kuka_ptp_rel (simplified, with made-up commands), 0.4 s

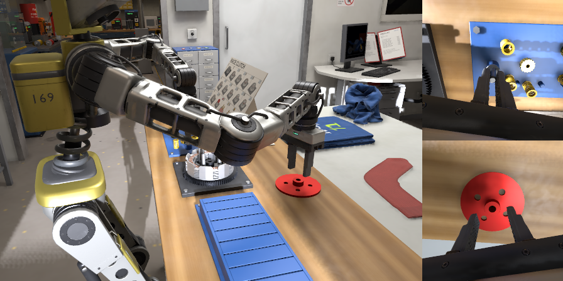R joints 62 39 -57 76 65 -98 22, 529 -274 57, 0 0 -100, -13 99 0, 46. L joints 90 34 -106 120 -98 76 -115, 341 93 53, 0 0 -100, 38 93 0, 11. Torso joints 433. Base. Camera -13 -915 468, 37 85 -37, 91 -41 -2

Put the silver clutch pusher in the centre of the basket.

L: PTP_REL {A1 0.94, A2 0.17, A3 0.84, A4 0.52, A5 1.29, A6 0.84, A7 0.05}
L: GRIP(0.0)
